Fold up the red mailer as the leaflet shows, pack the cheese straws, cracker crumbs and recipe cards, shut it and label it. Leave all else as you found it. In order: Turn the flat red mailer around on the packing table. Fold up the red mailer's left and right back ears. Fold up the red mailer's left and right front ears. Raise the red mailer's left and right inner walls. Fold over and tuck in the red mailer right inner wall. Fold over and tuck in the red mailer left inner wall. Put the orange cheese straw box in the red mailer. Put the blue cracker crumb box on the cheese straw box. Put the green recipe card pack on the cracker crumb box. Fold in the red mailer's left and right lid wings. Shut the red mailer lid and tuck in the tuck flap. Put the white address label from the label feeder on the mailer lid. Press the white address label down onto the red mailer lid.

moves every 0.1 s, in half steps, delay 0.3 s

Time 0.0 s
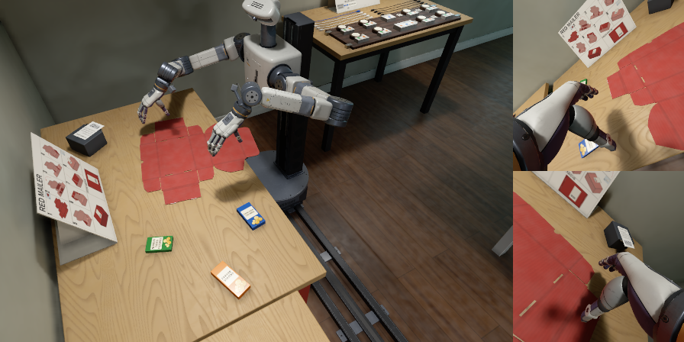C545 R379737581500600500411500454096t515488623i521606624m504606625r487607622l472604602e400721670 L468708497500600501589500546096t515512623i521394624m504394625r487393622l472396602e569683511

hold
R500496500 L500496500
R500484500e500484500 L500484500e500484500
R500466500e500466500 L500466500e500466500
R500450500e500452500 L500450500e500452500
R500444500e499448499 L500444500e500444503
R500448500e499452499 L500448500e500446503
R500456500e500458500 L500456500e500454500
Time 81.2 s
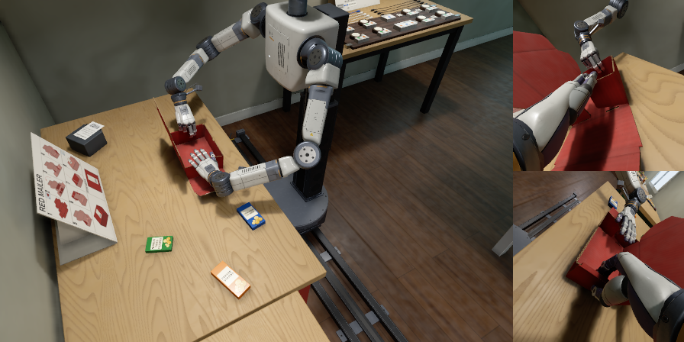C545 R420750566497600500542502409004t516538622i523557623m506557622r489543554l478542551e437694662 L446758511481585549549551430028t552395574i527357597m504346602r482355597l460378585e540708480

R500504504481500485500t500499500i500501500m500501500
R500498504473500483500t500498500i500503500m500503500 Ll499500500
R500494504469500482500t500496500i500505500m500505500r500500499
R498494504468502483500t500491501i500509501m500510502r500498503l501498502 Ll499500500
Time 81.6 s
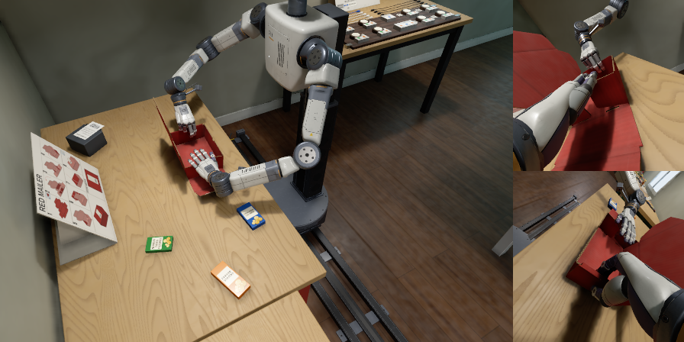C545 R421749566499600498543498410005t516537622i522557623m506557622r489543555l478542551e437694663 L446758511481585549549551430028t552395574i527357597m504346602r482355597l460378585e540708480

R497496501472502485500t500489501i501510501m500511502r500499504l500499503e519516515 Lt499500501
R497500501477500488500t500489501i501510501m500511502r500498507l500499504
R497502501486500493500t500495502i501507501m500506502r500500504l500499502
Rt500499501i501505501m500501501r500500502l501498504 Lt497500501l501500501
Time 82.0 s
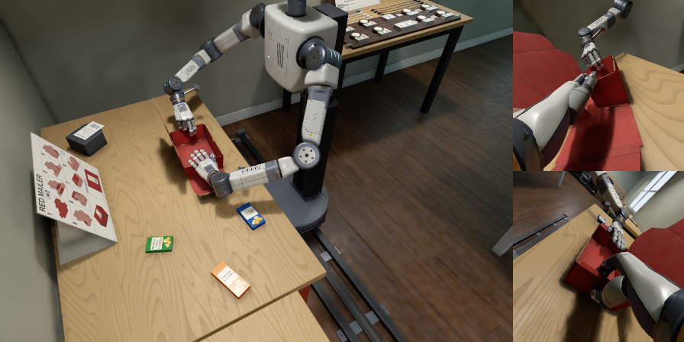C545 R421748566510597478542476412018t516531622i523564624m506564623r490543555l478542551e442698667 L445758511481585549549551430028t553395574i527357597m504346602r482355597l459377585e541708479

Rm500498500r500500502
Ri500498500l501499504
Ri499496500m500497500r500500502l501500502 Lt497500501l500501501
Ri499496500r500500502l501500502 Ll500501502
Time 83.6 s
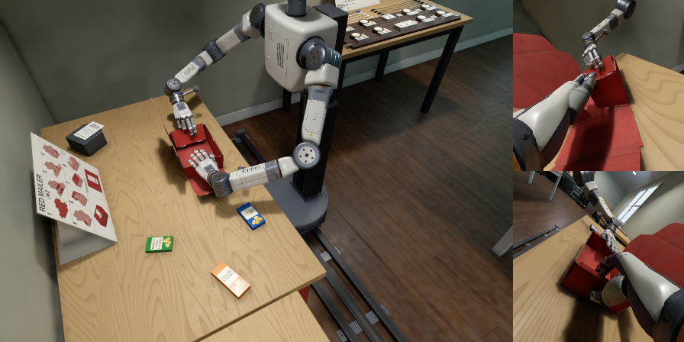C545 R421748566515593467540464416030t515529624i524574625m506574625r490540565l479539560e444700668 L445758511481585549550551430028t550394574i527357597m504346602r482355597l460377585e540708480

R502502496r500500497
Rm499492498
R498504499t501521492i499491498r500501497l500500498 Lt501501500l500501501
R498506499l500500498
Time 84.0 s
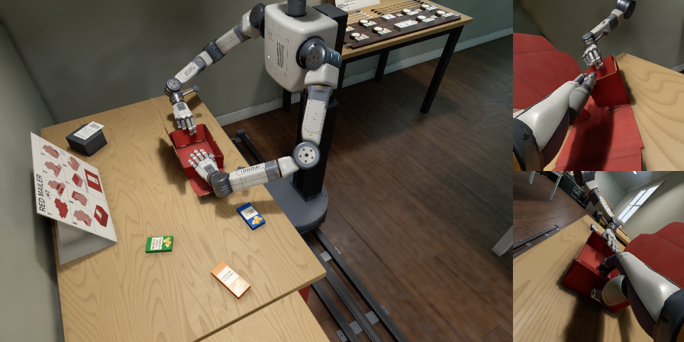C545 R421748566515593468540464415017t516534623i523567624m506567624r490541562l479539556e444700668 L445758511481585549549551430028t549394575i527357597m504346602r482355597l460377585e540708479

R498510499m500491497r500501497l500500498
R500516500502500501500l500501498 Lt502500501l500501501
R500520500504500502500 Lt501500501
R500524500510500503500r500501498
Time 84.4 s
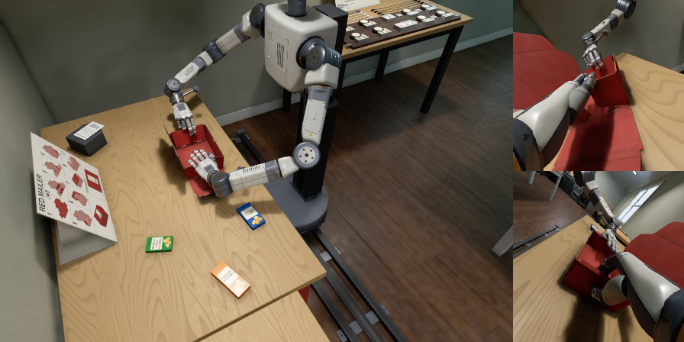C545 R421748566515593467540464416016t516536623i523567625m506567624r490542559l479540554e444700668 L445758511481585549550551430027t548394574i527357597m504346602r482355597l460378586e540708480

R500528500516500504500 Lt501501500l501500501
R501530498520502506500 Lt503502500
R500532500523502508500 Ll501500500
R500534500523500508500 Lt503501500l500499500
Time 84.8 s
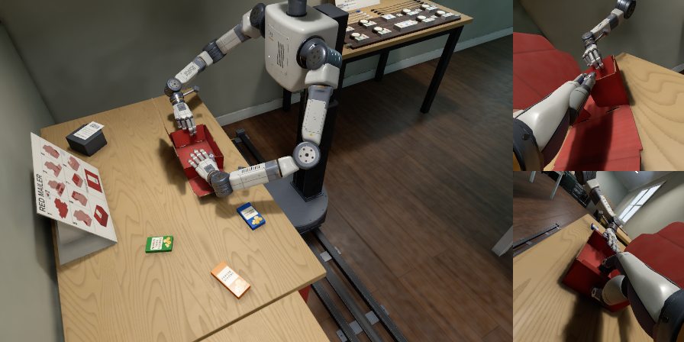C545 R421748566513594469541466415016t516536623i523567625m506566624r490543557l478541552e444700668 L446758511481585549550551430027t549394574i527357597m504346602r482355597l460379586e540708480

R500536500524500506500
R499536502526500507500
R499536502526500507500 Lt499500501l500499500
R499536502523500508500 Ll500501501
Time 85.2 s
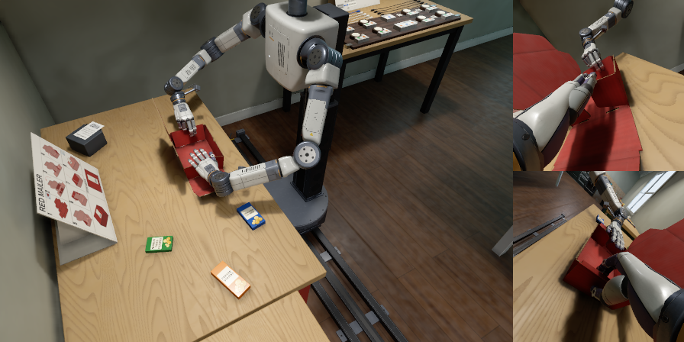C545 R421749566507598480542479412015t516536623i523566625m506566623r490544555l478541551e441697666 L446757511481585549550551430028t550395574i527357597m504346602r482355597l460378586e540708480

R498536504521500507500 Lt498500501
R497536505520500506500 Lt501500500l501504504
R497534505518500505500 Lt504501500l501503504
Lt505501500l500499499
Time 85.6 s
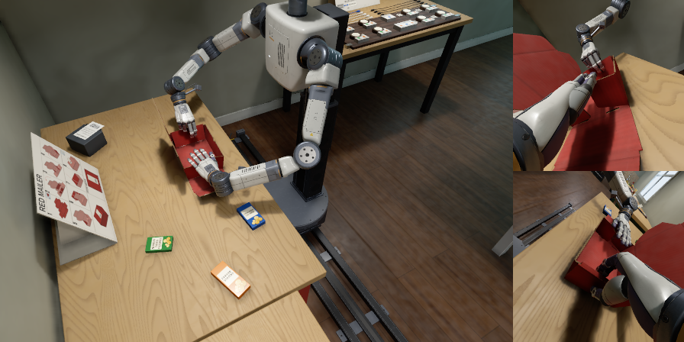C545 R421749566502600492542493410015t516536623i523566624m506566623r490544556l478541551e438695664 L446757511481585549549551430028t550395575i527357597m504346602r482355597l460376584e540708480

Lt504501500
Ll500499497
Lt502501500l500502502
Ll500503502
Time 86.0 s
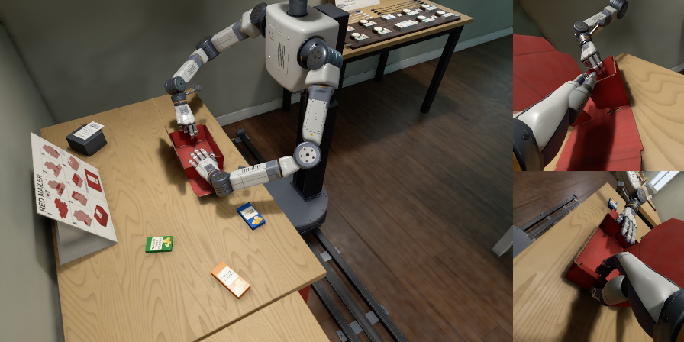C545 R421749566498600500543501410015t516536623i523566624m506566623r490543556l478541551e437694661 L446757511480585549549552430029t553395575i527357597m504346602r482355597l460378587e540708479

R495530509504500497500t501511496i500495499m500496499 Ll500500499
R495520509497500494500t500499500i500499500m500499500 Lt501500500l500499497
R495512509487500491500t500498500i500502500m500502500e510504519 Ll500499496
R497504510479500489500t500496500i500504500m500504500 Lt499500500
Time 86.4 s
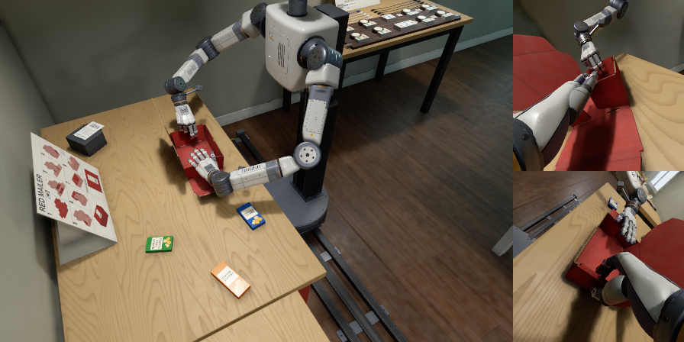C545 R421749566498600500543501409015t516536623i523566624m506567623r490543556l478541551e437694661 L446757511480585549549552430029t555396575i527357597m504346602r482355597l460378587e540708479

R497496510473500486500i500503500 Lt499500500l500501499
R495494509470500484500 Lt499500501
R495496504470500484500 Lt499500501l500500502
R496500503472500488500 Ll500501502
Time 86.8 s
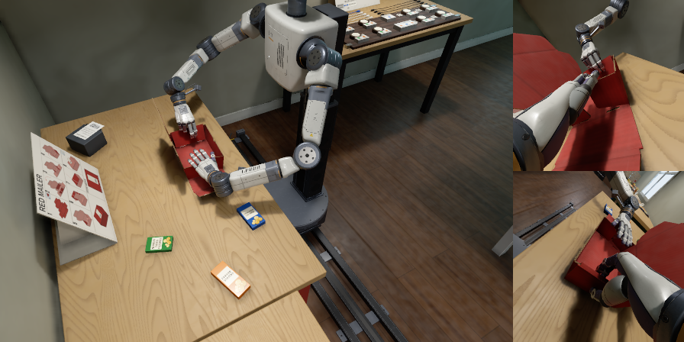C545 R421749566504600491543490410022t516533623i523569624m506569624r490544556l478541551e438694664 L445758511481585549549551430029t557396574i527357597m504346602r482355597l461378585e541708479

R500502500480500492500 Lt499500502l500501502
R500502500i499498500
Rm500499500 Ll500499500
Lt498500502
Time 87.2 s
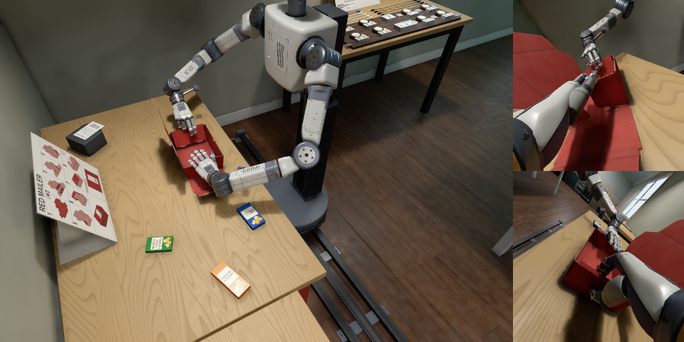C545 R421748566513595471541468414025t516531623i523572625m506572624r490544556l478541551e443699668 L445758511481585549550551430029t556396573i527357597m504346602r482355597l460377585e540708480

hold
Ri500498499m500499500
Lt500500501l500502502
Rt500501500 Lt500500501l500503503
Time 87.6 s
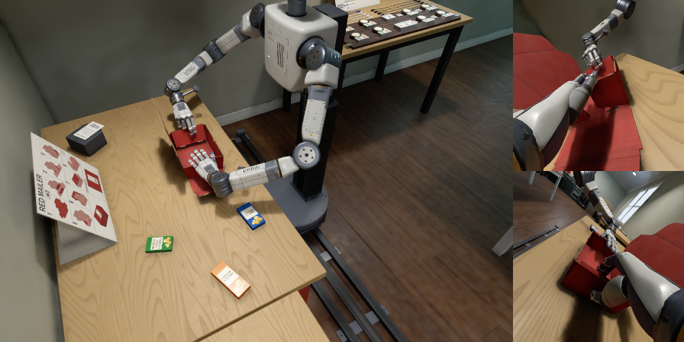C545 R421748566515593467540464416026t516531623i522572625m506572624r490544556l478541551e444700668 L445757511481585549549551430029t556396574i527357597m504346602r482355597l460376584e540708480

R501500498 Ll500502502
Ri500498500 Lt500501501l499500500
Lt498500501
R500502500t500502500
Ll500501500
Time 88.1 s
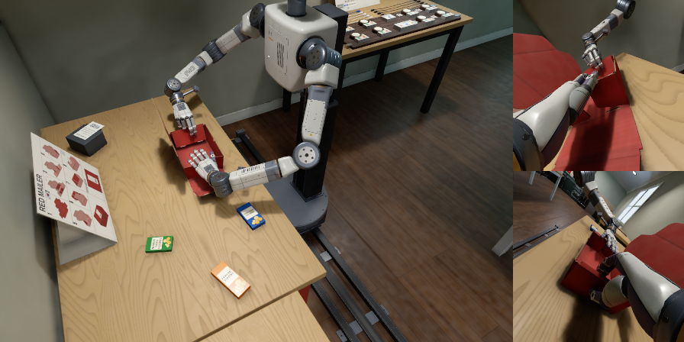C545 R421748566515593467540464416026t516530623i523571624m506571624r490544556l478541551e444700668 L445757511481585549549551430030t556396574i527357597m504346602r482355597l460378586e541708480

Rt500497501i501502501m500498502r500497510l501498508 Ll501500500
Rt500496501i501503501 Ll501500500
Rt500499501i501502501m500502501 Ll500501501
Rt501511497i500495499m500497498r500500501l500500501 Ll500501501
Rt502523492i499488497m500491496r500500497l500500498
Rt503529488i498485496m500486495 Lt500500501
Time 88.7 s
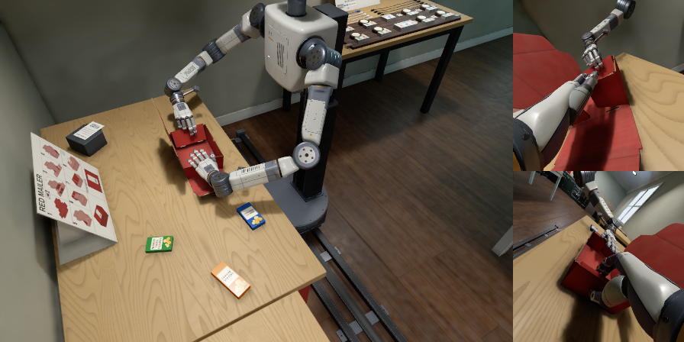C545 R421748566515593467540464416029t515528624i523573625m506571626r490541563l479539557e444700668 L445758511481585549550551430029t555396574i527357597m504346602r482355597l460377584e540708480

Ri499489497m500489496r500500497l501501497
Rt503526490i499490498m500490497r500500497
R499500497i499490498l501501498 Lt500501501
R499502497t502526489i499489497m499489496r500500497l500500498 Ll500501501
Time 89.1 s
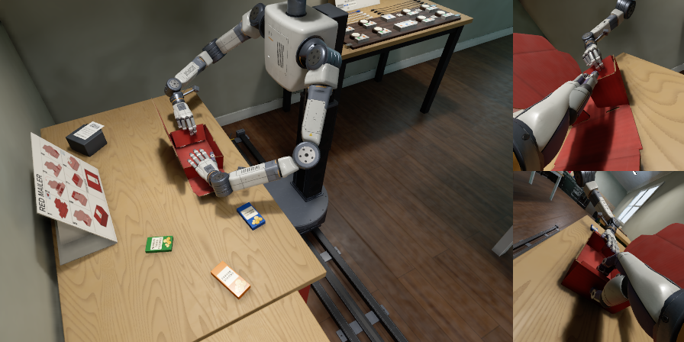C545 R421748566515593467540464416018t516534623i523567624m506567624r490541563l479539557e444700668 L445758511481585549550551430029t556396574i527357597m504346602r482355597l460377585e540708480

R500504500t502526489i499487496m499487495l500500498 Lt499500501
R500506500r500501497l500500498
R500510500
R500514500503500499500r500501498l500501498
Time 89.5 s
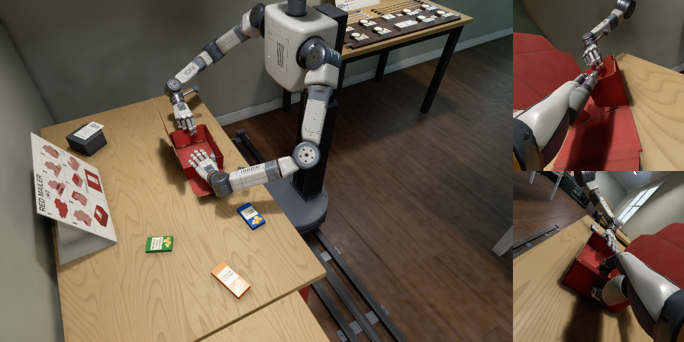C545 R421748566515593467540464416016t516536623i523567625m506567624r490541560l479540555e444700668 L445758511481585549550551430029t556396574i527357597m504346602r482355597l460377585e540708480

R500520500504500500500 Lt500501501
R500524500510500503500r499501498 Lt501501501l500499500
R500528500515500506500 Lt500501501
R500532500521500507500
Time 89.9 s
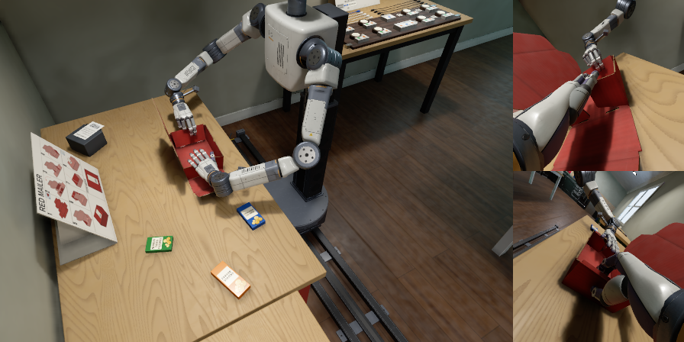C545 R421748566515593467540464416016t516536623i524567625m506566624r490542558l479540553e444700668 L446758511481585549550551430029t556396574i527357597m504346602r482355597l460378586e540708480

R500536500523500508500 Ll501502502
R500538500523500508500 Ll501503503
R499540502523500508500m499489497l500501500 Lt499500500
R499540502526500507500e485488485 Ll501500500
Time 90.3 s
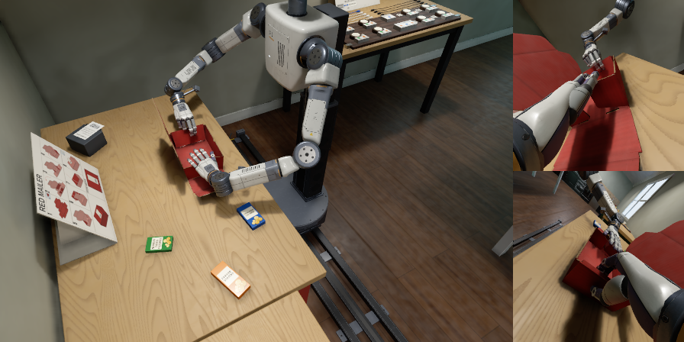C545 R421749566511596474541472413015t516537623i524567624m506566624r490543556l478541551e442698667 L446757511481585549549551430030t555396575i527357597m504346602r482355597l460376584e540708480

R498540504528500508500 Lt499500500
R498540504525500508500 Lt501500500
R500540504523500508500 Ll500499499
R499540506521500507500 Lt502500500
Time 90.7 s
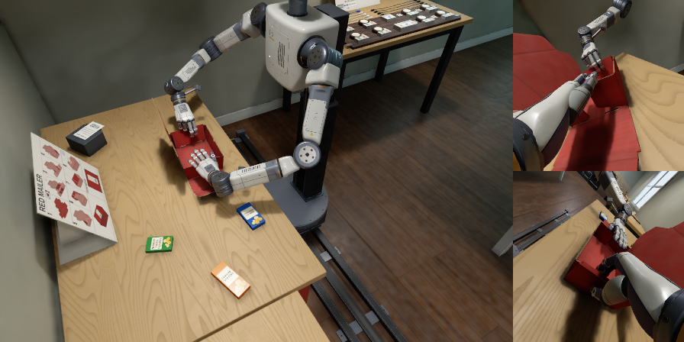C545 R421749566505599486543485411015t516536623i524566624m506566623r489543556l478542551e439695665 L446757511481585549550551430029t553396575i527357597m504346602r482355597l460378586e540708480

R496540507518500505500 Lt501500500
Lt502501500
Lt502501500l500501501
R496540512508500502500
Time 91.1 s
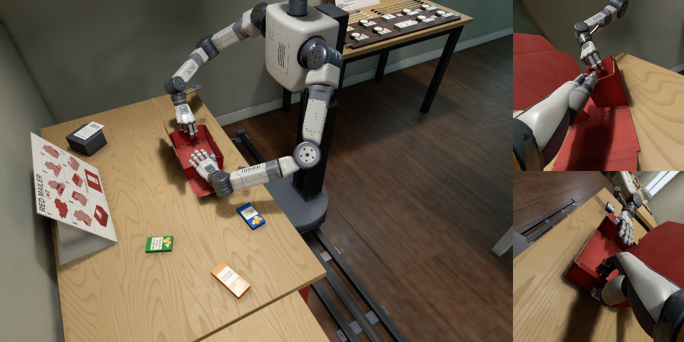C545 R421749565500600497543497410015t516535623i524565623m505566623r489543556l478542551e436693662 L446758511481585549550551430029t554396574i527357597m504346602r482355597l460377585e540708480

Lt502501501
Lt501501501
Lt501501501
R494534511504500497500t501514495i499494499m500494498
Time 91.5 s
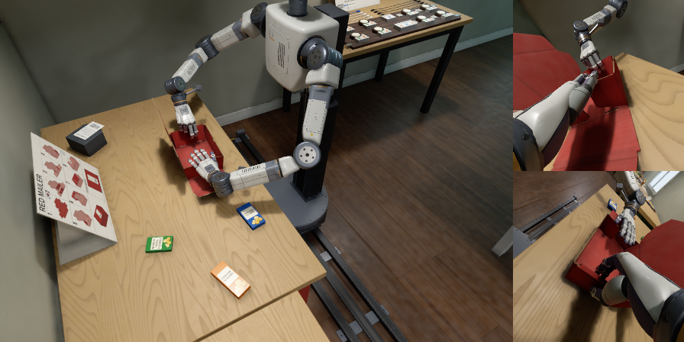C545 R421749565499600499543500410015t516535623i524565623m505566623r489543556l478542551e436693662 L446758511481585549550551430029t555396574i527357597m504346602r482355597l460377585e540708480

R496524512498500495500t500499500i500499500m500499500
R496514512489500492500t500498500i500502500m500502500
R496504512481500488500t500496500i500503500m500504500
R497498510473500486500i500502500
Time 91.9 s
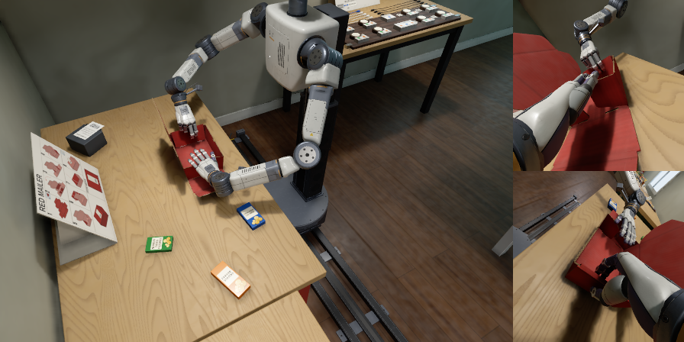C545 R421749565499600499543499410016t516535623i524566623m505566623r489543556l478542551e436693662 L446758511481585549550551430029t556396574i527357597m504346602r482355597l460377585e540708480

R496494507470500484500
R497496505471500487500 Lt499500501
R496498503474502489500
R497502501480500490500
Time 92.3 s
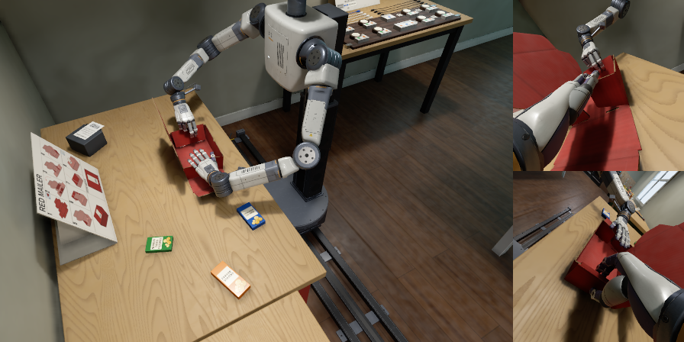C545 R421749566507599486542484411024t516532623i524571624m505571623r489543556l478542551e439695666 L445758511481585549549551430030t557396574i527357597m504346602r482355597l461377585e541708479

R497502501489500494500 Lt498500501l499501501
R500502500i500498500
R500502500 Lt498500501
hold
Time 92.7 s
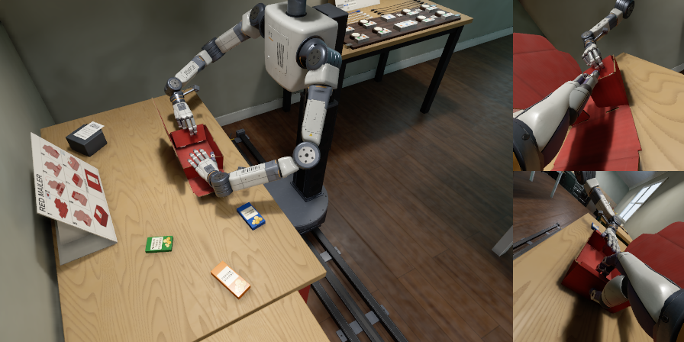C545 R421748566515594468540465415025t516531623i524571624m505571623r489543556l478542551e443699668 L445758511481585549549551430030t557396574i527357597m504346602r482355597l460377585e540708480

Rt499496501i500503501m501498502r501497510l501497509 Ll500500501
hold
Rm501503501
Rt500506499i499498500m500500499r500500502l500500501 Lt498500501l500501501
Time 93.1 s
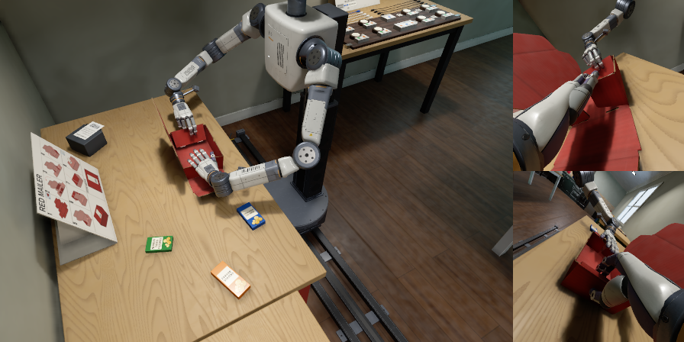C545 R421748566515593467540464416026t516530623i524571624m505571623r489543556l478542551e444699668 L445758511481585549549551430029t556396574i527357597m504346602r482355597l460377585e541708480

Rt501514496i499493499m500496498r500500497l501500498
Rt502519494i499491498m500491497 Ll501501501
Rm500492498l501501497 Lt498499500l500501501
Rt501514496i499493499m500494499r500500497 Lt498499500
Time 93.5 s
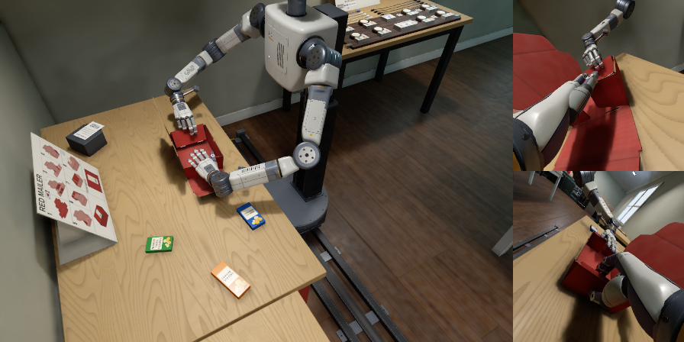C545 R421748566515593467540464416028t515530624i524573625m506572625r490540565l479539559e444699668 L445757511481585549549552430030t555396575i527357597m504346602r482355597l460377585e541708480

Rl501500497 Ll499500499
R499502497t501514496r500500497l500500498 Lt499500500
Ri500494499m500494499r500500497l500500498 Lt500501500
Rt501514495l500500498 Lt501501500l499499498
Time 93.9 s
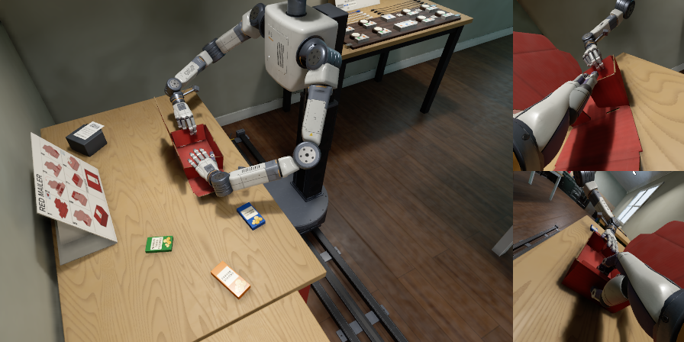C545 R421748566515593467540464416016t516535623i523567624m506567624r490540562l479540556e444699669 L445757511480585549549552430029t554396575i527357597m504346602r482355597l461378587e541708479

R500504496t501514495i500493498r499501497l500501498 Ll499499498
R499506497t501515495m499494498l500501498 Lt503501500
R499510497 Lt503501499l498499497
R499516497503500499500r500501499l500501499 Ll498499497
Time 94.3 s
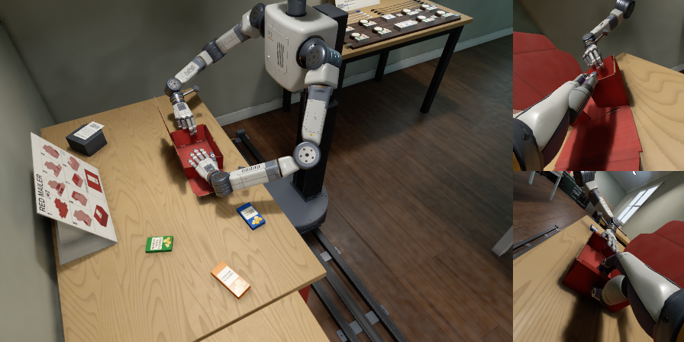C545 R421748567515593467540464416015t516536623i524566625m507566624r491540558l479540553e444699669 L445757511480585549549552430029t553396575i527357597m504346602r482355597l461378587e541708479

R500520496506500501500m500494498r500501499 Ll498499496
R500524496510500503500 Lt498499500l499498495
R500528496515500506500 Lt497498501l499498495
R499534497520500506500 Lt498499501l501499499
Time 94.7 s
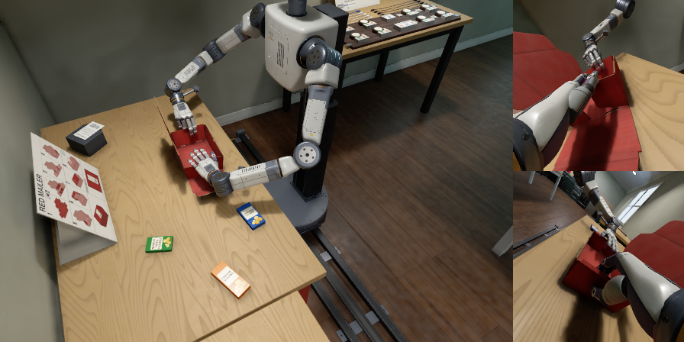C545 R421748567515593467540464416014t516537623i524566624m506566624r490542557l478541552e444700668 L445757511480585549549551430030t556397574i527357597m504346602r482355597l460377586e541708480

R499540497523500508500 Ll501502504
R501542498524500506500e484490483 Lt499500501
R501544498525500504500 Ll501501503
R500544500527500505500 Ll500501501
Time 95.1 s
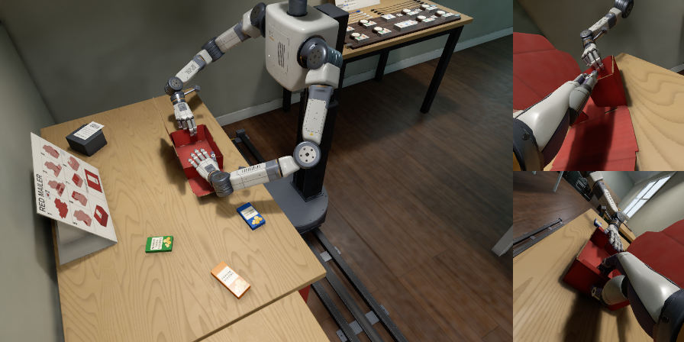C545 R421749566509596475542473413013t517537623i524566624m507565624r490542555l478541551e442698668 L446758511481585549549551430029t555395574i527357597m504346602r482355597l459375582e540708480

R500544500527500505500 Lt500501501l501500500
R500544500525500504500 Lt501501501l500500499
R499542502523500503500 Lt500500501l500499500
R499542502520500501500
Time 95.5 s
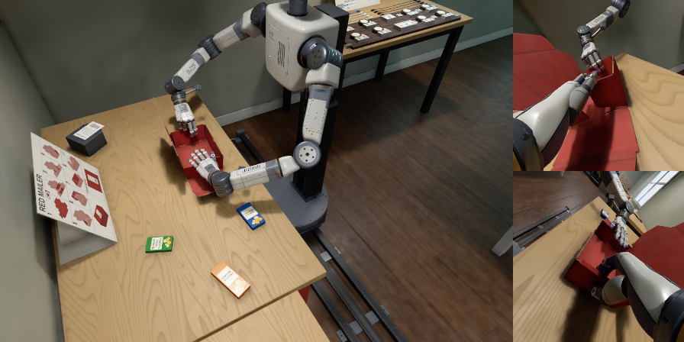C545 R421749566502599488543488410013t517538623i524566624m506565623r490542554l478541551e439694666 L446757511481585549549551430029t555396574i527357597m504346602r482355597l460377585e540708480

R500540504518500500500
Lt501500500l499500500
Lt501500500
hold
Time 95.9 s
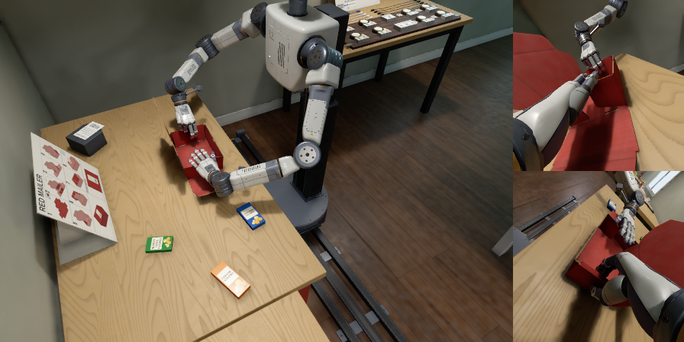C545 R421750566498600498543499410013t517537623i524565624m506565623r490542554l478541551e436692663 L446757511481585549549551430029t556396575i527357597m504346602r482355597l460376584e540708480

Lt498500500l500501501
Lt500501500
Rt500511496i499496500m500496499r500501502 L494510499500504496500t499500500
Rt499509497i499497500m500498500 L493514496498510495500t501500500l500501501
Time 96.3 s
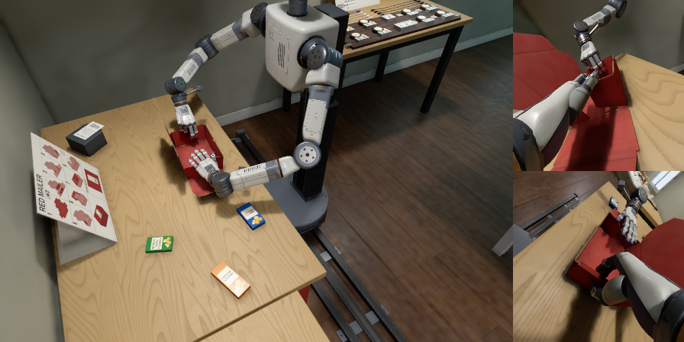C545 R421750566497600501543502410013t517537623i524565624m506565623r490542554l478541551e436692662 L446757511481585549549551430030t556396574i527357597m504346602r482355597l460375583e540708480

Rt499507498i499498500 L491518495498512495500t503501501l500502501
Rt499506499m500499501 L492522494t501501501l500502502
Rt499505499i500498500 L489524494t499500502l500502502
Rt499505499 L488526494t497500503l499502502
